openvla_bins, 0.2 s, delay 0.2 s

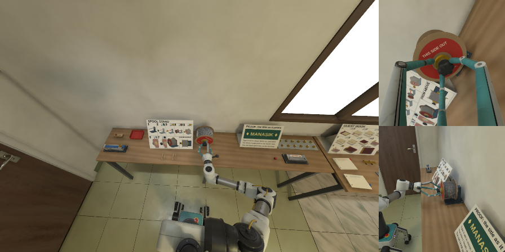R 142 160 1133, 1 -58 82, -13 81 57, 46, tips 0 -28 199, 26 14 199, -26 16 199. Base. Camera 1906, 0 -61 -79

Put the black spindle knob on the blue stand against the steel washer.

129 128 128 129 125 131 45 128 128 128 128 128 128 129 127 128 128 128 128
